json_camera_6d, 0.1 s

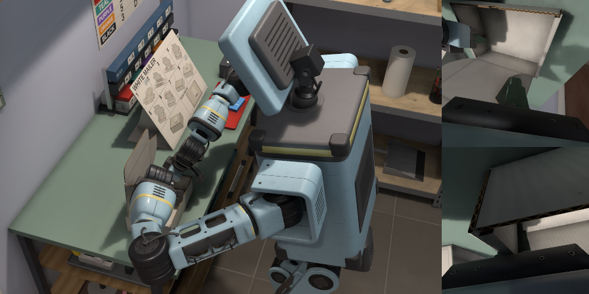R -197 122 1961, -49 54 69, -27 66 -70, 10. L -245 154 1737, -33 31 89, -42 80 -43, 0. Base. Camera 1447, 1 -73 -68
{"right": {"position": [-0.197, 0.122, 1.961], "rotation": [0.830, 0.531, 0.173, -0.273, 0.656, -0.704], "gripper": 0.010}, "left": {"position": [-0.245, 0.154, 1.737], "rotation": [0.847, 0.515, 0.132, -0.419, 0.799, -0.431], "gripper": 0.000}, "base": [0.000, 0.000, 0.000]}

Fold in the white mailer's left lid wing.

{"right": {"position": [-0.198, 0.129, 1.968], "rotation": [0.818, 0.546, 0.180, -0.287, 0.659, -0.695], "gripper": 0.009}, "left": {"position": [-0.255, 0.147, 1.748], "rotation": [0.822, 0.544, 0.170, -0.421, 0.780, -0.463], "gripper": 0.000}, "base": [0.000, 0.000, 0.000]}
